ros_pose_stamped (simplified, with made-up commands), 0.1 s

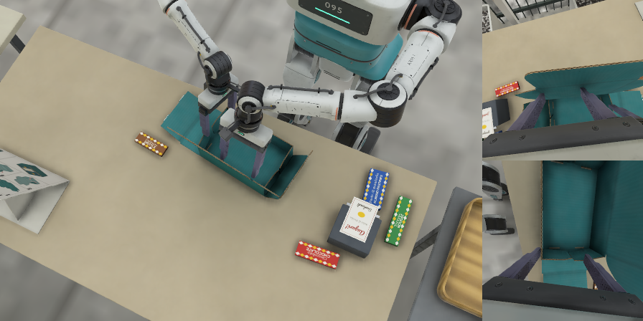R 438 -211 854, 21 0 -98, 97 -15 20, 110. L 570 -40 1002, 34 -1 -94, -1 -100 0, 90. Base. Camera 912 286 2275, -26 -24 -94, -52 85 -7
right_pose: {position: {x: 0.4376, y: -0.2111, z: 0.8545}, orientation: {x: 0.754, y: 0.648, z: 0.080, w: 0.066}}
right_gripper: {position: 0.1102}
left_pose: {position: {x: 0.5699, y: -0.0401, z: 1.0020}, orientation: {x: 0.985, y: -0.005, z: 0.175, w: 0.002}}
left_gripper: {position: 0.0900}
base: {forward: 0.0000, left: 0.0000, turn_left: 0.000}

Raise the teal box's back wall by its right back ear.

right_pose: {position: {x: 0.4346, y: -0.2135, z: 0.8412}, orientation: {x: 0.757, y: 0.649, z: 0.061, w: 0.049}}
right_gripper: {position: 0.1090}
left_pose: {position: {x: 0.5435, y: -0.0074, z: 0.9899}, orientation: {x: 0.985, y: -0.007, z: 0.174, w: 0.001}}
